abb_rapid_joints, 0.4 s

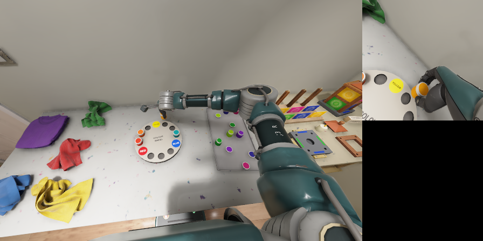R joints 80 22 -100 91 44 -60 71, 603 44 107, 1 -1 -100, 97 23 0, 27, tips 15 26 124, 24 69 125, 6 68 125, -10 43 56, -22 42 51. Torso joints 741. Base. Camera 129 -10 654, 60 -6 -79, -11 -99 0
MoveAbsJ [80.3,22.3,-100.4,90.6,44.2,-59.6,71.0], vmax, fine, tool0;
g_MoveTo 27.2;
Set_thumb [15.3,26.4,123.9];
Set_index [23.6,69.3,125.4];
Set_middle [5.7,67.8,125.1];
Set_ring [-10.4,43.2,55.7];
Set_little [-22.0,41.7,50.7];
Set_torso [740.5];
Set_base [0.0,0.0,0.0];

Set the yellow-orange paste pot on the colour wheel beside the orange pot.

MoveAbsJ [78.9,9.4,-99.9,84.5,42.8,-64.0,75.2], vmax, fine, tool0;
g_MoveTo 12.5;
Set_thumb [17.3,48.3,116.9];
Set_index [21.9,57.3,122.4];
Set_middle [5.7,58.5,121.9];
Set_ring [-10.7,42.9,55.5];
Set_little [-21.5,41.5,51.0];
Set_base [-0.1,0.0,0.0];
